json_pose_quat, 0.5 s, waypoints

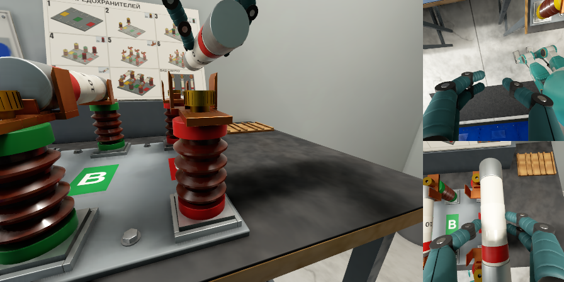R 431 -165 212, 48 -10 -87, -19 -98 1, 36, tips 0 -27 144, 12 26 146, -12 27 146. L 272 405 241, -1 0 -100, -36 -93 0, 29, tips 0 24 146, 12 -22 146, -12 -23 147. Base. Camera 180 -42 142, 85 -44 -29, -46 -89 0
{"right": {"position": [0.431, -0.165, 0.212], "rotation": [0.027, 0.963, -0.091, 0.254], "gripper": 0.036, "thumb": [0.000, -0.027, 0.144], "index": [0.012, 0.026, 0.146], "middle": [-0.012, 0.027, 0.146]}, "left": {"position": [0.272, 0.405, 0.241], "rotation": [0.001, -0.983, 0.184, 0.005], "gripper": 0.029, "thumb": [0.000, 0.024, 0.146], "index": [0.012, -0.022, 0.146], "middle": [-0.012, -0.023, 0.147]}, "base": [0.000, 0.000, 0.000]}

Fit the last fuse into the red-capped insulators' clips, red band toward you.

{"right": {"position": [0.428, -0.162, 0.213], "rotation": [0.027, 0.963, -0.090, 0.252], "gripper": 0.022, "thumb": [0.000, 0.003, 0.131], "index": [0.012, 0.001, 0.137], "middle": [-0.012, 0.002, 0.138]}, "left": {"position": [0.271, 0.405, 0.240], "rotation": [0.004, -0.983, 0.184, 0.005], "index": [0.012, -0.022, 0.147]}}
